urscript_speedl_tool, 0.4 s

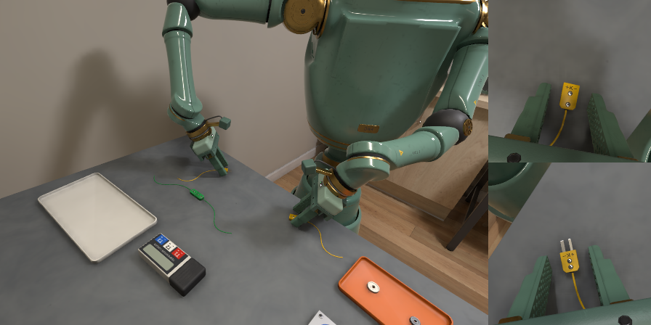R -37 443 631, 50 87 -2, -2 -1 -100, 38. L 158 442 444, -48 87 13, 26 0 97, 38. Camera 459, 3 56 83, 100 -6 0

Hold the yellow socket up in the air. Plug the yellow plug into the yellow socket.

speedl(in_tool([0.000, 0.001, -0.001, 0.00, 0.00, 0.00]), a=5) # right
rq_move(255) # right
speedl(in_tool([-0.002, 0.001, 0.000, 0.00, 0.00, 0.00]), a=5) # left
rq_move(255) # left
